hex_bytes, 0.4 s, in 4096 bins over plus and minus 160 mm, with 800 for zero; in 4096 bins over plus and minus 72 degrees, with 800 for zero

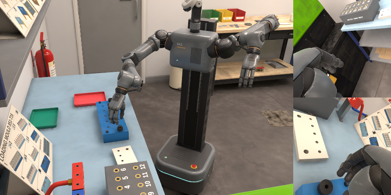R -141 809 1303, -1 100 1, -46 0 -89, 40, tips 17 18 124, 26 75 125, 6 75 125, -13 40 67. L 503 598 1350, 0 100 1, 39 -1 92, 96, tips 17 13 122, 29 -106 123, 6 -107 125, -18 -107 121. Base. Camera 928, 0 46 89, 100 -1 0

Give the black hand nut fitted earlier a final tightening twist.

8728518D97FE7FE7D994D800800800800800800800800800800800800800800800800800800000800800800800800800800800800800800800800800801
